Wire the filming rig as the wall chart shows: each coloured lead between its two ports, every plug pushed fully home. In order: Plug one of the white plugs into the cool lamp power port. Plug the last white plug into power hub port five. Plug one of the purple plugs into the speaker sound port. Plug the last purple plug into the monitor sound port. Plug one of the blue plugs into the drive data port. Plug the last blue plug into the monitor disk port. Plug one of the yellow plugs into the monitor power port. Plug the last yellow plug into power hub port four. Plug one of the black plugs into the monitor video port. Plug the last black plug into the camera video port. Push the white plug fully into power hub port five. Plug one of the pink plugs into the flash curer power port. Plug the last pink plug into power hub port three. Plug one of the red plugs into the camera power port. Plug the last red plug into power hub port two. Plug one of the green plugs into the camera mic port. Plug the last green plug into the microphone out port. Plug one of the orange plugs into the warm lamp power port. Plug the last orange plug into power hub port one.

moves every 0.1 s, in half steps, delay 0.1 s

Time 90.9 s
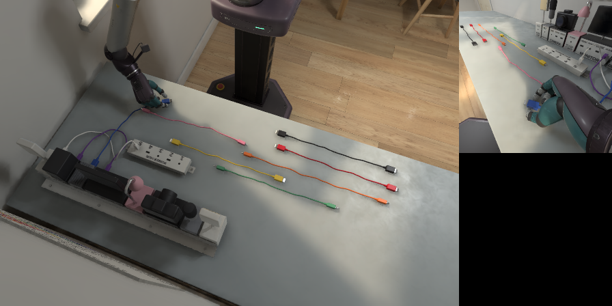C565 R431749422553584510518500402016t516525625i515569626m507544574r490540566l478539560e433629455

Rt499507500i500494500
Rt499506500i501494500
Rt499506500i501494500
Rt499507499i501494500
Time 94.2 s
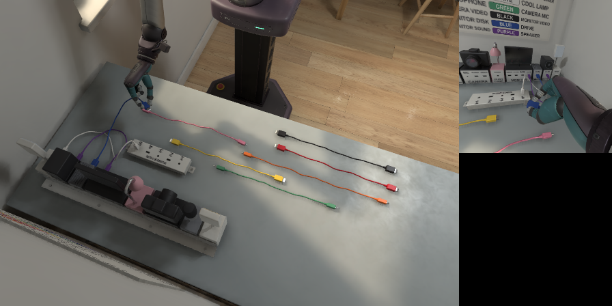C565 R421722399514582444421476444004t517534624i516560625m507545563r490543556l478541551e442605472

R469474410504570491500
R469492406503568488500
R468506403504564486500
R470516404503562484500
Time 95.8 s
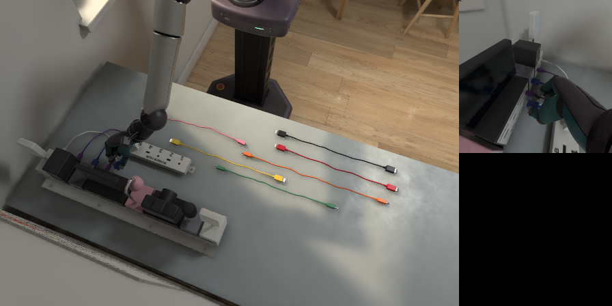C565 R401737351481585451407500536004t517533624i517561626m507545562r490543556l478542551e461628422

Rt500515495
R499502502
hold
hold
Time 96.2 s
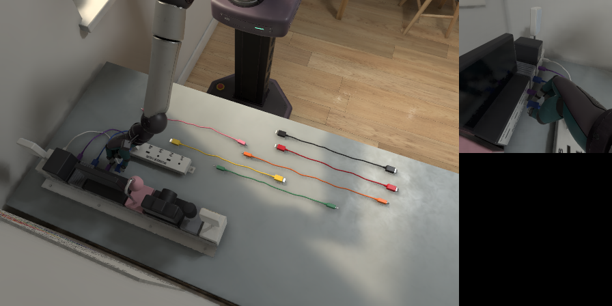C565 R401739350481585451407500536005t516533624i515561626m507545562r490543556l478542551e461630422

hold
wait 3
R500498500501506507500
R501500498502510512500
R501500494501510513500
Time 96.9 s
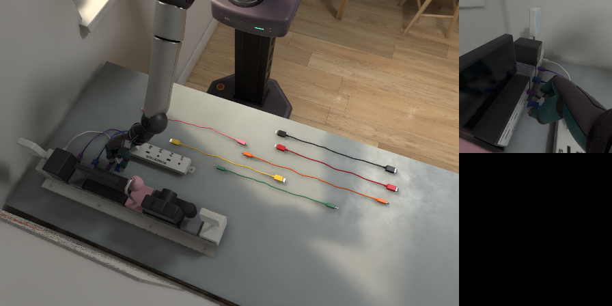C565 R401739350479585452407498537005t516533624i515561626m507545562r490543556l478542551e461630421

R500498491500508509500
R499498493
R498498495501502503500
hold
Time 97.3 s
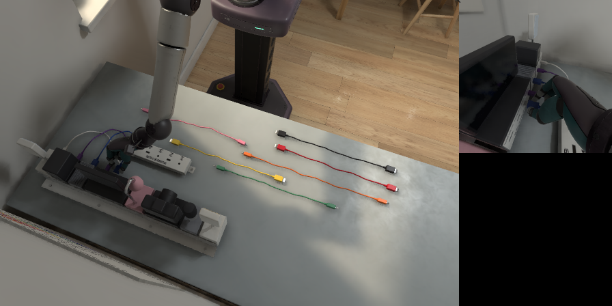C565 R401739349473584453409494541005t516533624i515561626m507545562r490543556l478542551e464633419

hold
hold
R502500496497506501500
R503500493497514501500
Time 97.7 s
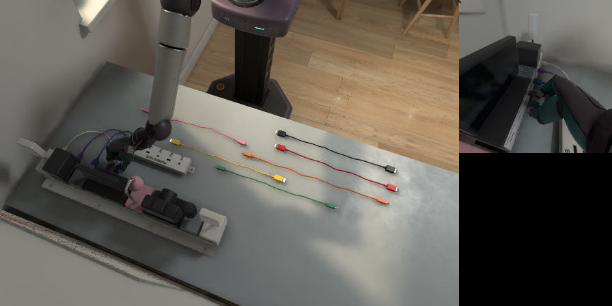C565 R400739349472584454409493541005t515533624i515561626m507545562r490543556l478542551e464634418

R507500490497520501500t502516495i503483494m500500501
R507500488498524499500t502519494i503481493
R506500485498522499500t503521492i504478491
R505500483498516499500t503524491i505475489
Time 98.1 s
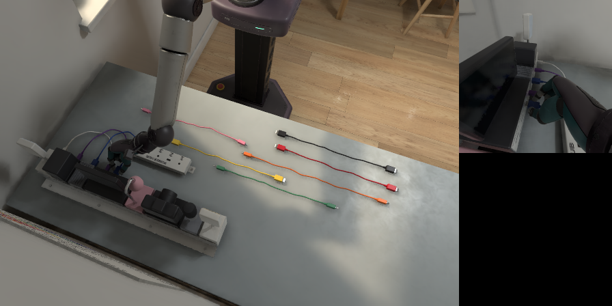C565 R401739348467584456415493552004t514534624i515561626m507545563r490543556l478542551e465637417

R501500483499510502500t503526490i505472488
R497498481499502502500t504527488i506469486
R495498482500494500500i506469486
R494500484498486499500t506526489
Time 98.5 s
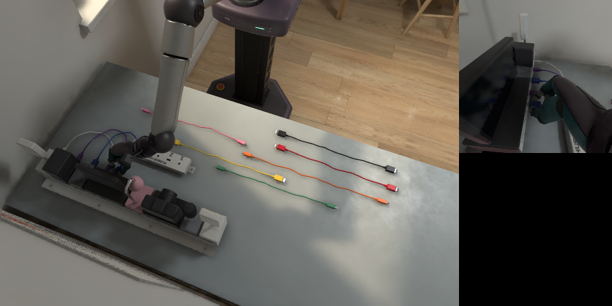C565 R401739346464583458418493557002t511536623i515562626m507545563r490543556l478542551e465640416

hold
hold
R501500492500496500500
hold
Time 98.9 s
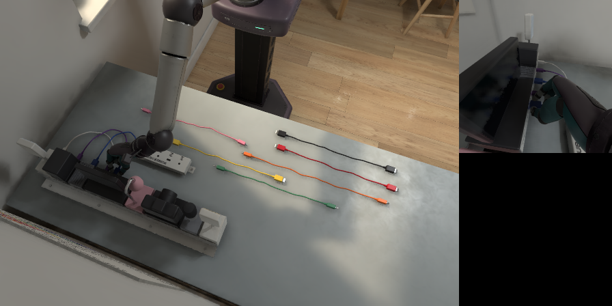C565 R400739345466583456415493552002t510537623i515563626m507545563r490543556l478542551e464640416

hold
hold
R501500494498496499500t507523491i505471488m500500501r500500501l501499501
R500500496t506510497i503483494m500498503r500500503
R499498497499492497500t505496500i501498498m499500506r501496506l501497505
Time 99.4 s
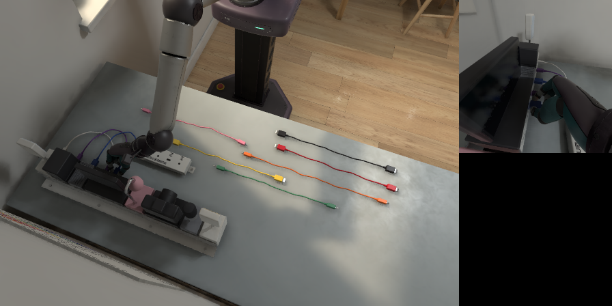C565 R400739345467584457415493552002t511537623i516563626m507545563r490543556l478542551e464640416

R496498498500490496500t504491501i499503499m499499506r500497508l501498508
R497498503498490495500t504491501m500500505
R498494506498488495500t504491502i499502500m500500502r500500504
R497486507498486495500t504492502m500500502
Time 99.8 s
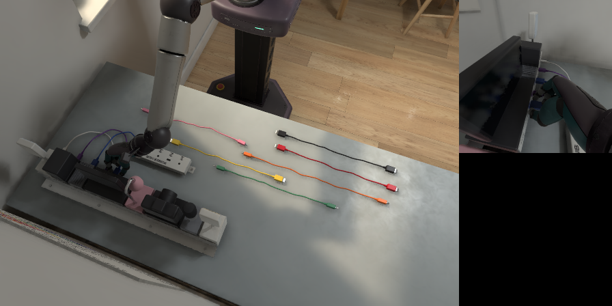C565 R400739345471584455412495547009t513531623i515566625m506543570r490540565l479539559e463638417

R498476510499484493500t505494501m500500502
R500456515499486493500i500499500m500500503
R510438522499490493500i500499500
R530420532497512497500t500502500m500500502
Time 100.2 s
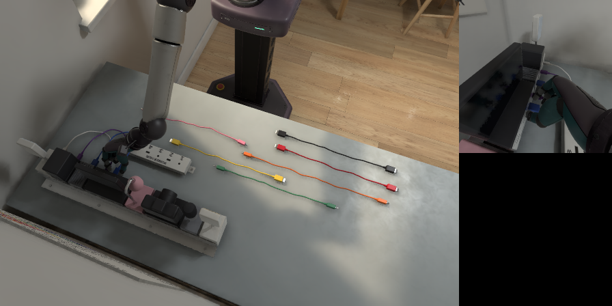C565 R400734346478585452408498540016t517524625i515566626m506543573r490540566l479540559e461632421

R553412545498538499500t498503500
R579408549500568500500t498504500
R598414555500590500500
R611432557501602498500t499501500
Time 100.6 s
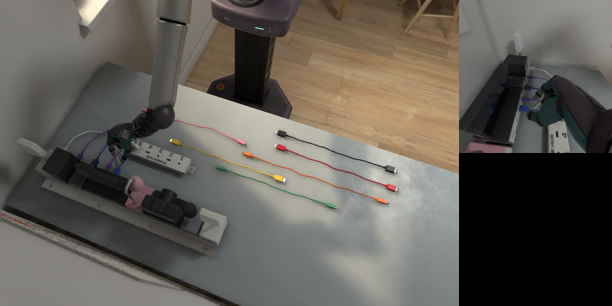C565 R408720354468584457420500560012t516527625i515566626m506543574r490540566l479540559e466620424

R612458557501606498500
R609504556501608498500e539554449
R605548554502608501500
R601580553502606501500
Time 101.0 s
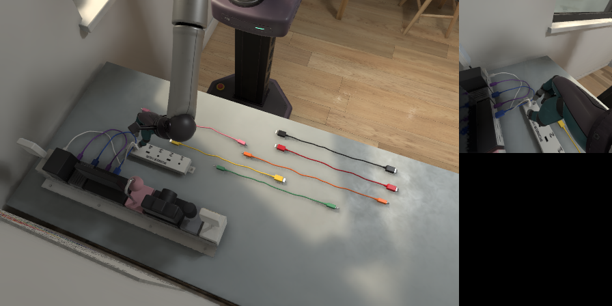C565 R426714364450585482469501595012t515528625i515566626m506543574r490540566l479540559e474620420

R594594549502602501500
R578598542503586499500
R557594534503566499500
R534576521501540498500
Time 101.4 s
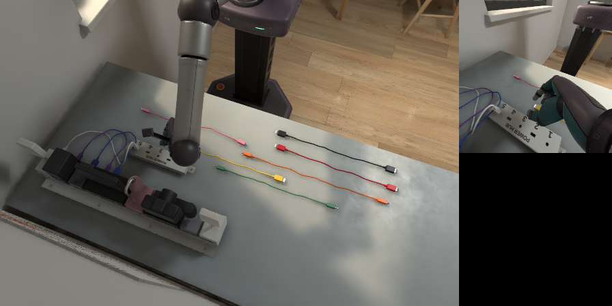C565 R441729372448584513524500597012t515528625i515566626m506543574r490540566l479540559e475638411

R517556512
R506530507
R501514503
hold
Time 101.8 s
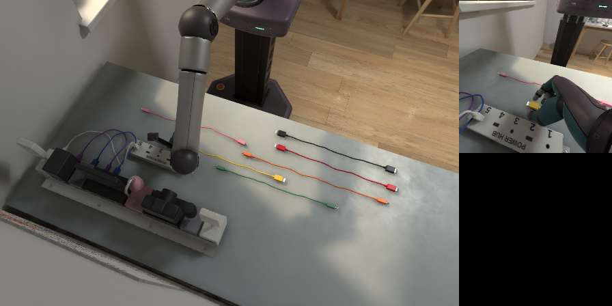C565 R444739374450584519536500593012t515528625i515566626m506543574r490540566l479540559e474648410

hold
hold
R501506507t500497500i500503500
R505516513
R509530519501500503500
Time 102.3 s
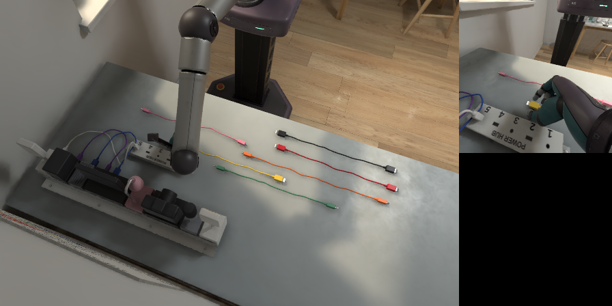C565 R444739374450585519536500593013t515527625i515566626m506543574r490540566l479540559e474649410

R510538522
R509540519
R506536516
R504528511
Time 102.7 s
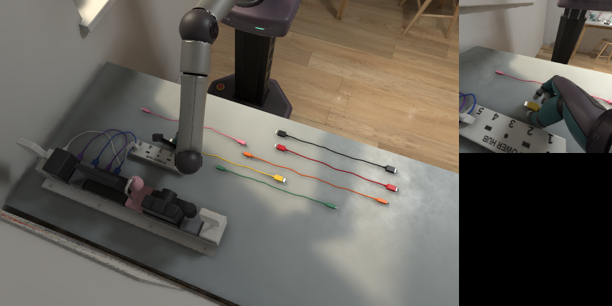C565 R445745377449584520536500593016t515525625i515569626m506543574r490540566l479540559e474650409

R502518505
hold
R499502502
hold
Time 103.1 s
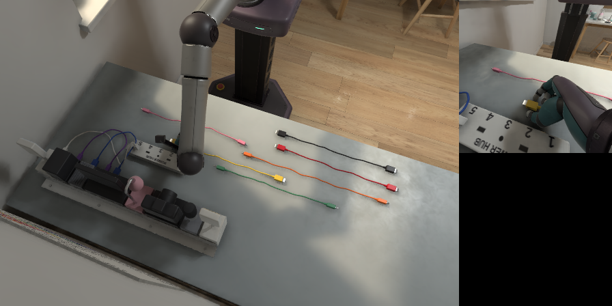C565 R446749378449584519536500593016t516525625i515569626m506543574r490540566l479540559e474653409

hold
R499500502500502500500t499506500i500494500
hold
Rt499506500i500494500
Rt499506500i500494500
Rt499506500i501494500
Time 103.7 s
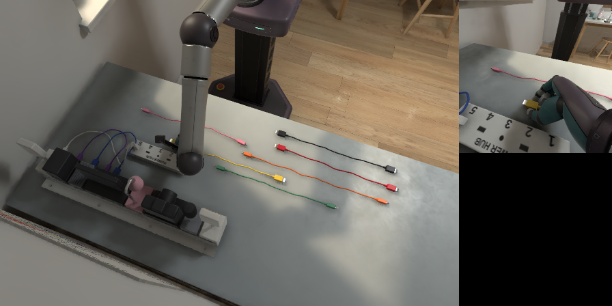C565 R446749378449584520536500593009t516529625i515563626m506543574r490540566l479540559e474653409

Rt499506500
Rt500511496i502489496m500500499r500500499l500500499
Rt501521491i503479491m500500497r500500497l500500497
Rt502530487i505472486
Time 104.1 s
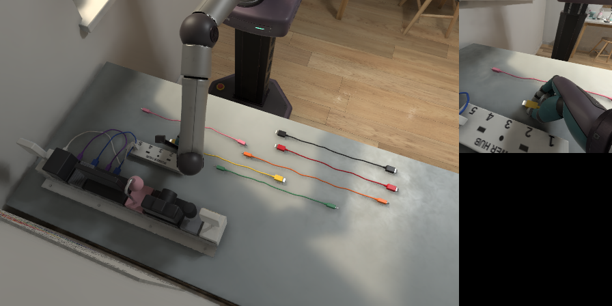C565 R446749378449584520536500593005t516532626i516560626m506543574r490540566l479540559e474653409

Rt502526490i505476490m500500497r500500497
Rt501517494i503485494m500500497r500500497l501501498
Rt500514496i502488496m500500497l501501498
Rm500500497r500500497l501501498
Rm500500497r500500497l500500498
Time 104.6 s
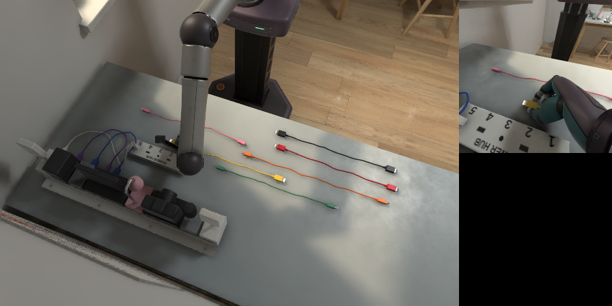C565 R446749378449584520536500593004t516532624i516560625m507544569r490540561l479540555e474653409

Rm500500497l500500498
hold
R498498504m500500497r499501498l500501498
R498488504
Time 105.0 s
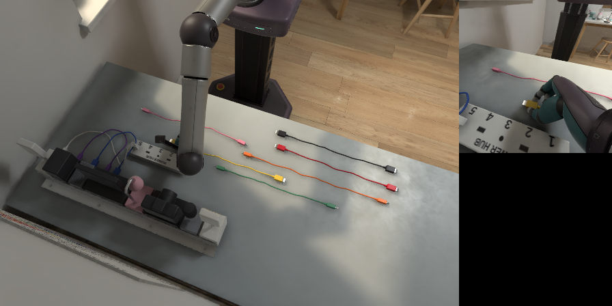C565 R446749378449584520536500593005t516532625i516560626m507544566r491540558l479541553e474653409

R498472504500498500500
R493446506500490500500m500501499r500502499l500501499e503446508
R484422511500478500500e504414515
R468400519500456500500e505378528
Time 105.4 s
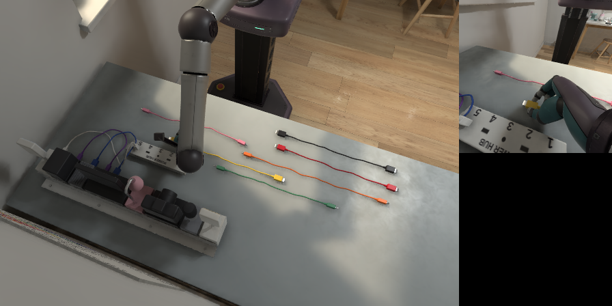C565 R445744378449584518534500594005t515532625i516560626m507544563r490542556l478542551e474649410

R451388527500434500500e506352546
R440382533501418498500e507340564
R435388531501408498500t501515495i502486495
R431414507501406498500t502518494i503483494
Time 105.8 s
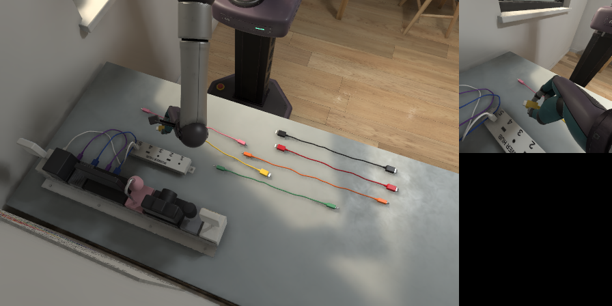C565 R437725382446584497496500600005t516532625i516560626m507545563r490542556l478542551e474626416

R428448475501406498500t502521493i503480492
R426486440503406499500t502523491i504478490
R424514413502406501500t503526490i505475489
R424532399502406501500t503528488i505473487
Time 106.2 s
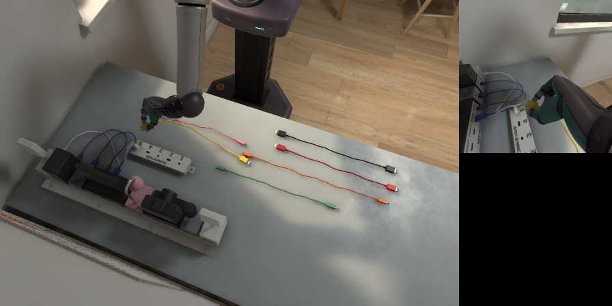C565 R425717375456585470444500583004t516533624i516559625m507545563r490542556l478542551e474609427

R424540398500408500500
R435546409500424500500
R448554423498444499500
R466562442498468499500
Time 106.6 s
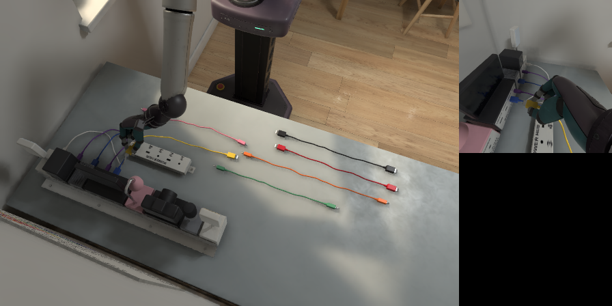C565 R414724358476585454411500545004t516533624i517560625m507545563r490542556l478542551e468613427

R478564456
R485558469
R490550478
R494536484t501521492i502479491m500501499
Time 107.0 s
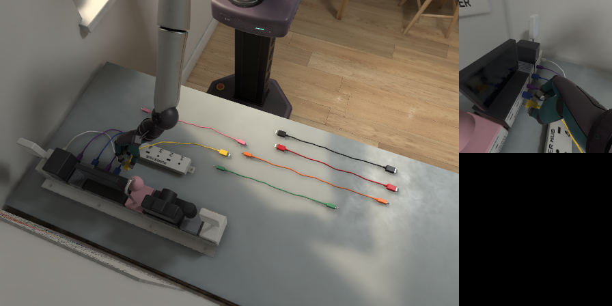C565 R410734350481585451407500536004t516533624i517560625m507545563r490542556l478542551e464624423

R496526489t501513496i501486495r500501499
R498514495
Rt501514496r500501500
hold
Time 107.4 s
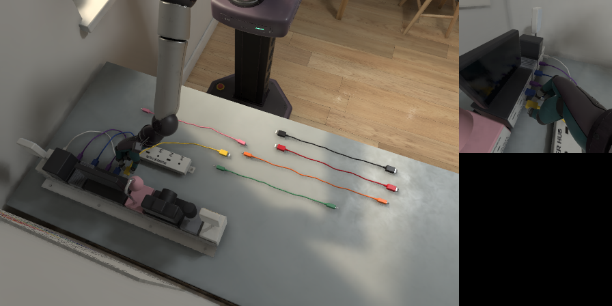C565 R409739348481585451407500537005t515532624i516560625m507546562r490543555l478542551e463629421

hold
R498500499500502500500
R497502497500506500500
R497502492
R498500490498504499500
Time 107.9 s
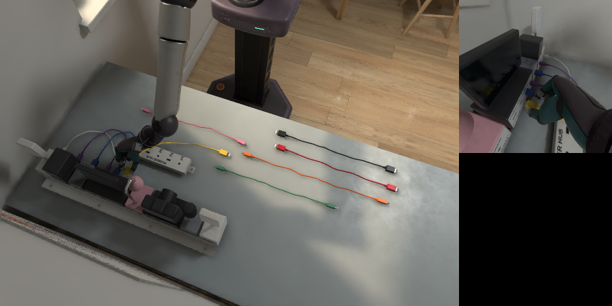C565 R409739348480585451407500538006t515532625i516560625m507546562r490543556l478542551e463630420

R497500492
R496498494
hold
hold
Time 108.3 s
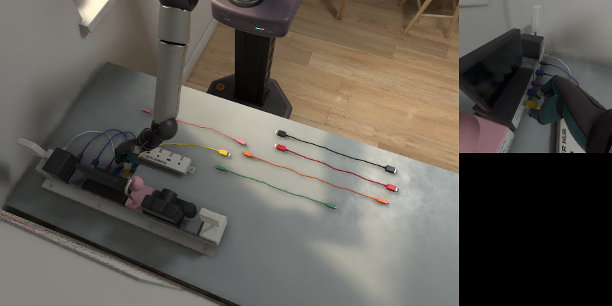C565 R408739346480585451408501539006t515532624i516560625m507546562r490543556l478542551e463632420

Rt502517494i503483494
Rt502520493i503481493
Rt503523492i504478491
Rt503525491i504475490
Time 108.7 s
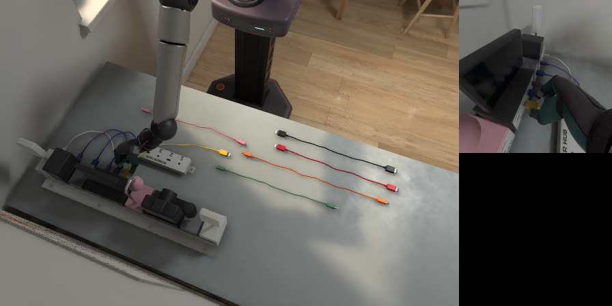C565 R408739346480585451408501539005t514533624i516560625m507546562r490543556l478542551e463632420

R501498498500504500500t504529488i505472487
R504498495500510500500i503471486
R508500491500516500500
R509500489500520500500
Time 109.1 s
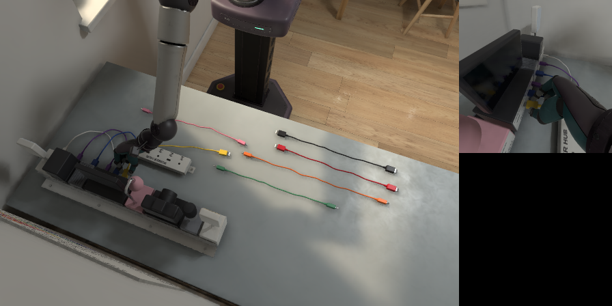C565 R408739346478585452409500542004t513534624i517560626m507546562r490543556l478542551e463632420

R508500486500522500500
R507498483500518500500
R505500483498514499500
R502500481
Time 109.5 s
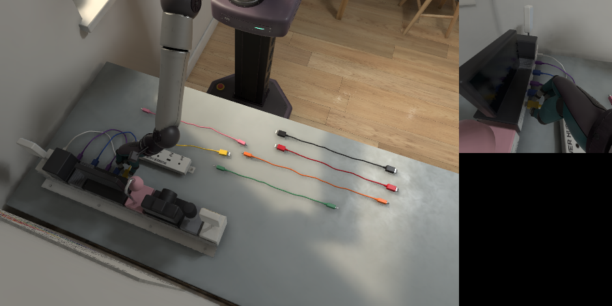C565 R409739345473585455415500552003t511535624i516561626m507546562r490543556l478542551e464636418

R499500482498498499500
R496500483498490499500
R497500486500486500500
hold
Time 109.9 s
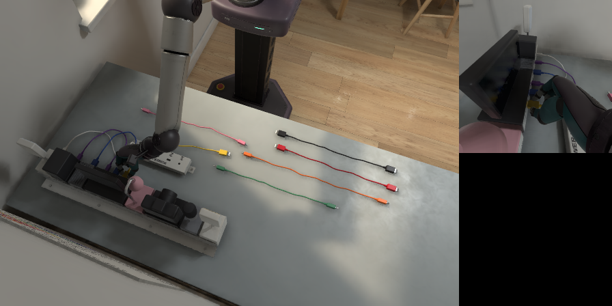C565 R408739343472585456416500554003t511536623i516561626m507546562r490543556l478542551e464638417

hold
hold
R501500492498496499500t506520493i504476491
R501500494t502507498i501492498
